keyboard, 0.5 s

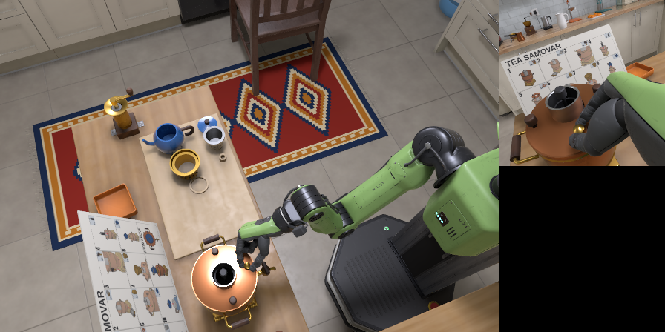R -19 1017 239, -22 69 -69, -95 1 31, 4, tips 16 32 124, 16 58 126, 6 44 65, -10 43 57. Camera 1249, -1 89 45, 100 1 0

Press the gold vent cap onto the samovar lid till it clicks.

> z8 thumb 0 -10 1 index -1 11 1 middle 0 0 1 ring 0 0 3
